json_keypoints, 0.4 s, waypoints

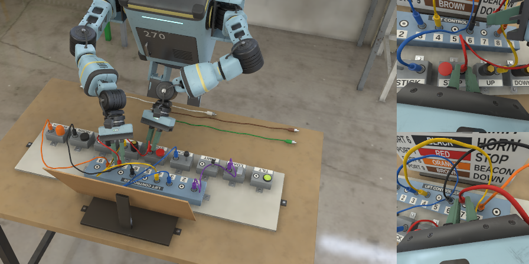R 742 28 101, 59 27 -76, 42 -91 0, 13. L 622 99 73, 62 -11 -78, -17 -98 0, 13. Base. Camera 1641 486 1234, -69 -15 -71, -25 97 4
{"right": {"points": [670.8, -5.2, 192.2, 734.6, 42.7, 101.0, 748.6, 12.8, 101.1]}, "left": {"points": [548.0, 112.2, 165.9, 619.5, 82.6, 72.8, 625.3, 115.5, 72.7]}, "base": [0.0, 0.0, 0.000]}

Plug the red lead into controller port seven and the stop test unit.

{"right": {"points": [670.3, -7.0, 175.1, 736.9, 35.0, 84.1, 745.3, 16.9, 84.1]}, "left": {"points": [547.1, 112.3, 167.4, 620.3, 89.0, 74.6, 623.9, 109.2, 74.6]}}
